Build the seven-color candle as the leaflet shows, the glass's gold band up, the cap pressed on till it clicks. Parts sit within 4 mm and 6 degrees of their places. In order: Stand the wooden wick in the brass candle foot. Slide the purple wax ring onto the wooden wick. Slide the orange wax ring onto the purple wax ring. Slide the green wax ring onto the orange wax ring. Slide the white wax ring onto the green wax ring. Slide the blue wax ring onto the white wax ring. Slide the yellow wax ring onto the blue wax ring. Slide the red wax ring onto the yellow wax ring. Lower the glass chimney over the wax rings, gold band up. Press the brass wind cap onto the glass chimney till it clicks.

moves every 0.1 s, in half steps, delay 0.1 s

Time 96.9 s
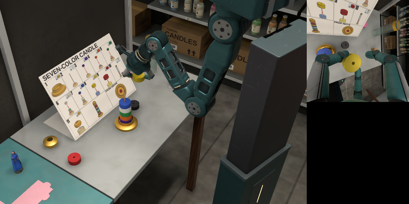C540 R488717558497581559589475538051t500466652i527516651m469518652e545712506

Rt500508498i495497498m511495497
Rt500506499i499500500m509496498
Rt500504499i504502501m507497498
Rt500503499i505503502m506498499
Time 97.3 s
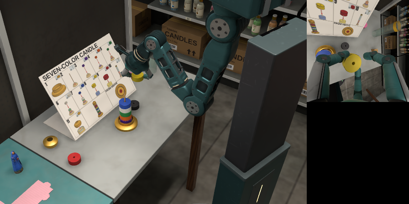C540 R487717559497581559589475538046t500466653i522512650m469518652e544712506

Rt500503499i505503501m505499499
Rt500502499i504502501m504499499
Ri503502501m504499500
R498496492t500504499i501500500m505498499
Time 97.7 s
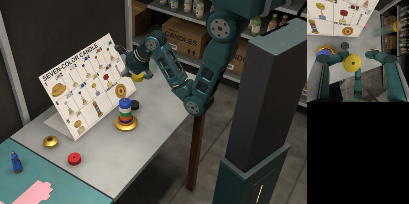C540 R487717559497581558589475538051t500465653i527516651m469518652e544712506

R492492481500496500500t500508499i495497499m509496498
R482488465502494502500t500509498i493496498m512494497
R472486449502492502500t500508498i495497498m511495497
R470484439500490500500t500505499i499500500m509496498
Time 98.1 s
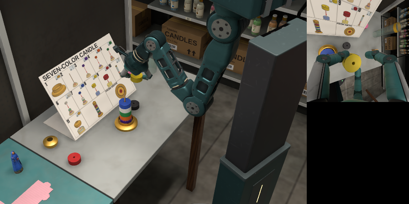C540 R486716555496581559588475540049t500467653i524514651m469518653e544712505

R472484439498490500500t500504499i503502501m507498498
R480496447496490501500t500503499i505503502m505498499
R494516463496492501500t500503499m505499499
R503530477496494501500t500502499i504502501m504499499
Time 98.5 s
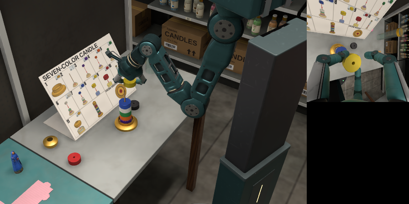C540 R480713543491581558585476547050t500466653i525514651m469518653e541712503

R504532489498496502500m503499499
R502524498498496502500i502501500m503499499
R502512500m504499499
R500504500t500505499i497498499m507497498
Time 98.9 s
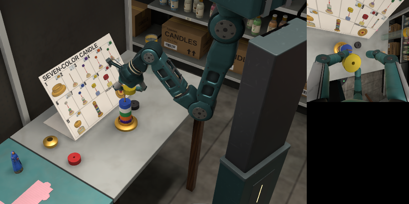C540 R480719540488582556584477550053t500465653i528516652m468518653e547713501

Rt500508498i494496498m510495497
Rm511495497
Rt500507498i497498499m509496498
Rt500505499i501501501m507497499
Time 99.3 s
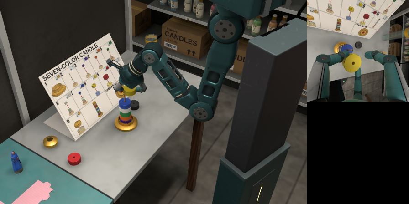C540 R480720540488582556583478550049t500466653i525514651m469518652e548713500

Rt500504499i503502501m506498499
Rt500503499i504502501m505498499
R495500505t500502499i504502501m504499499
R484500518502500498500i503502501m504499499
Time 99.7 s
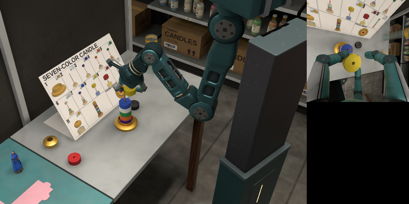C540 R480720540488582556583478550050t500466653i526515651m469518653e548713501

R474502531m504499499
R472508531502500498500t500506499i498499499m508497498
R479510525t500508498i494496498m511495497
R489510513500500498500t500509498i493496498m512495497
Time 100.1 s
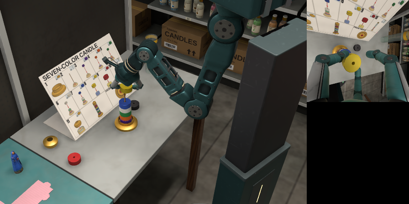C540 R476720545489582557583476550052t500465652i528516652m469518653e543712503

R497508503t500507498i497498499m510496497
R500510500t500505499i501501501m507497498
R502516500t500504499i504502501m506498498
R502524500t500503499i505503501m505499499
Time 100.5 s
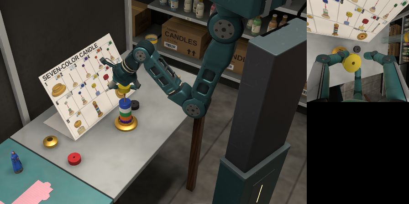C540 R474722547490582557583476550047t500466652i523513650m469518653e542712503

R500534500t500502499i504502501m504499499
R500550500i503502501m504499500
R502556500t500504499i500500501m506498499
R502546502t500508498i495497498m510495497
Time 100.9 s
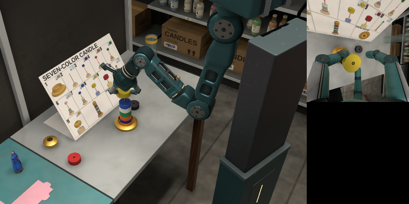C540 R474730547490582557583475550052t500465652i528516652m469518653e547713502

R500530502t500505499i496498499m507497498
R500514500t500501500i501500500m501500500
Rt500499500i504502501m499501500
Rt500498500i505503501m498501500
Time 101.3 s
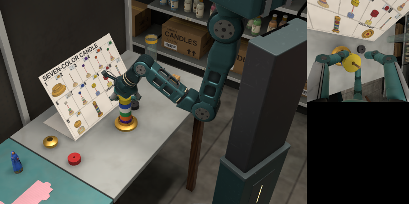C540 R474737547490582557583475550050t500465653i525514651m469518653e550713500

Rt500497500m498501500
Rt500497500i504502500m497502500
Rt500497500i504502500m497502500
Ri505503500m499501500
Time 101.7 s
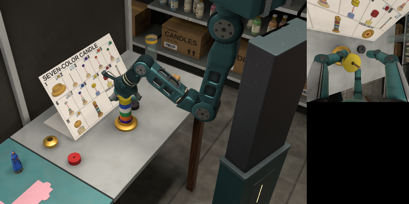C540 R474737547490582557583476550057t500462653i530517652m466519653e550713500

hold
Rt500499500
Ri501501501
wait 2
R500480500t500496500i503502500m497502500
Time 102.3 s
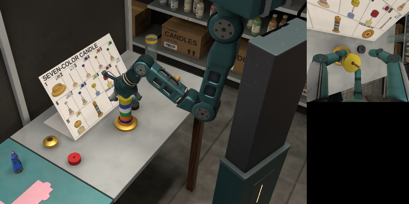C540 R474737547490582557583476550064t500460653i535520653m465520653e550713500

R500456500
R500434500
R500422500
R498426498500500500500
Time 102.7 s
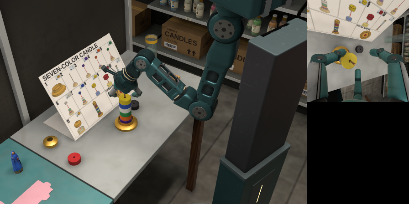C540 R474729547490582557583476550070t500456653i538522653m462522653e547713502

R494442491497500503500
R480470474490500509500
R465498455485500514500
R451524439478498519500
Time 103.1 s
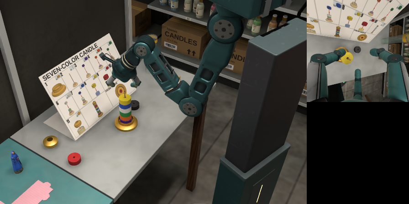C540 R472717544487583554584480551071t500456653i538522653m462522653e539711505

R441540431473498525500
R435554431469498526500
R432560435469498526500
R432562435469498526500
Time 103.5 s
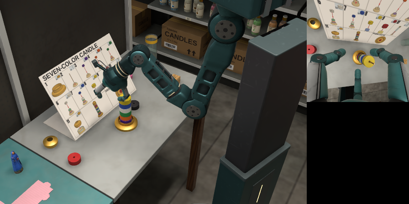C540 R460724530473588538585503553071t500456653i538522653m462522653e542712502

R434562435466500524500
R435564433466500522500
R437564432466500520500
R437564430468502520500
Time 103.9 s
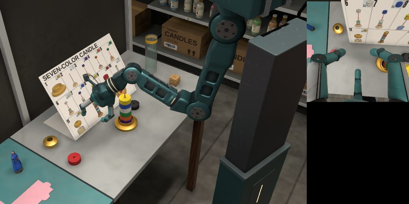C540 R445737516459589517582528550071t500456653i538522653m462522653e544712500

R438562428467504518500
R440562427469504515500
R445558428470506513500
R456554440477506509500
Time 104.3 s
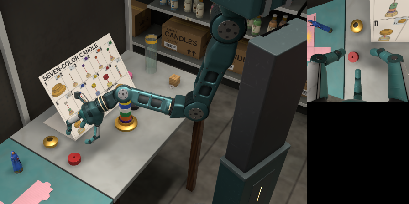C540 R432750500449586498579548539071t500456653i538522653m462522653e541712500

R467548454483506508500
R482536473491504506500
R491522490497502503500
R499512496
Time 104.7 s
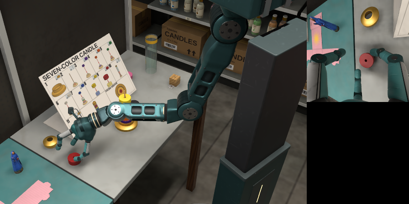C540 R424760490444582489577557529071t500456653i538522653m462522653e535710498

hold
hold
hold
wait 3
R500506500498500500500t500501500
